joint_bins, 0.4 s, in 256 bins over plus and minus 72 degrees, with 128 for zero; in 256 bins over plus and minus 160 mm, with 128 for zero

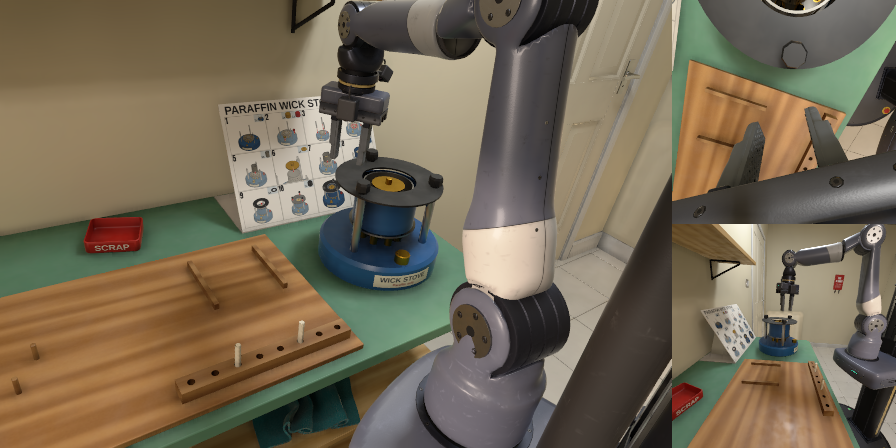R joints 23 20 80 0 80 48, 451 -164 291, 0 0 -100, -94 -33 0, 40. Torso joints 497. Base. Camera -44 524 650, 51 -69 -51, -77 -64 10

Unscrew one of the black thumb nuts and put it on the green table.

138 133 127 128 124 158 94 128 128 128 128
